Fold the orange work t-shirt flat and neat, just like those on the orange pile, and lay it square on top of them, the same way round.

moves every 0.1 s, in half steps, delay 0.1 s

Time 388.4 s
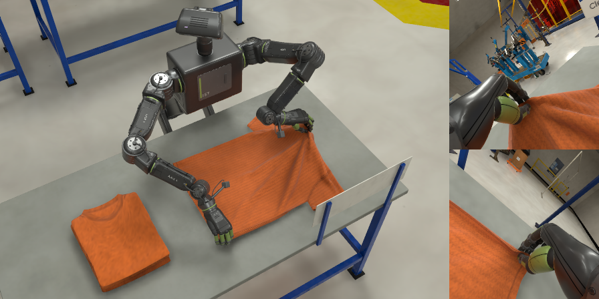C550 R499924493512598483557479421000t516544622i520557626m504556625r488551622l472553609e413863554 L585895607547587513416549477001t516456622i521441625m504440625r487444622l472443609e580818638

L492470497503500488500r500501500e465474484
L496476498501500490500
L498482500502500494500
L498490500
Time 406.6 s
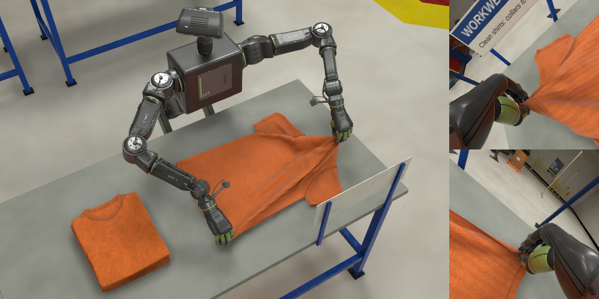C550 R500924493512598483557479421000t516544622i520557626m504556625r488551622l472553609e413863554 L619907605501600498462502592000t517457622i521442625m504444625r487448622l472446609e605846704

L516506499502504500500e501492490
L510502499
L506500502
L502498502500500500500
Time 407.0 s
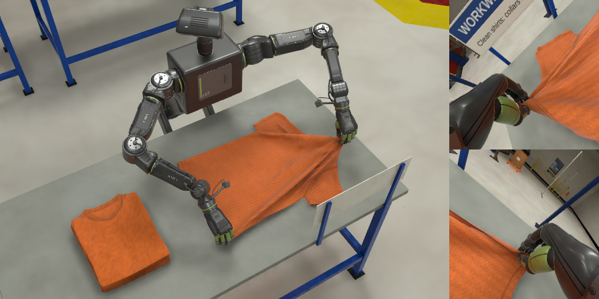C550 R500924493512598483557479421000t517544622i520557626m504556625r488551622l472553609e413863554 L623909605500600500465500594000t517457622i521442625m504444625r487448622l472446609e605845702

hold
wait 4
L500500502
L502506504
R500500500502500500500 L504516506
